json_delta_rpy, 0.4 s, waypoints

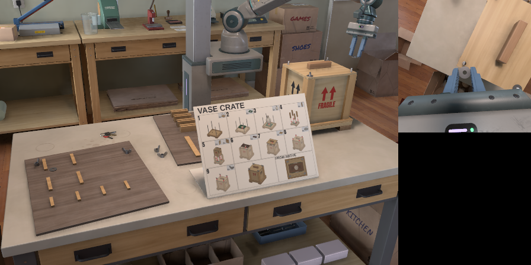R 336 -606 332, -29 -17 -94, -50 86 0, 23. Base. Camera -838 -1980 776, 30 85 -44, 94 -33 1

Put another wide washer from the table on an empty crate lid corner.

{"arm": {"position": {"x": 1.7, "y": 0.2, "z": -12.2}, "grip": 0.17}, "base": {"forward": 0.3, "left": 0.0, "turn_left": 0.0}}
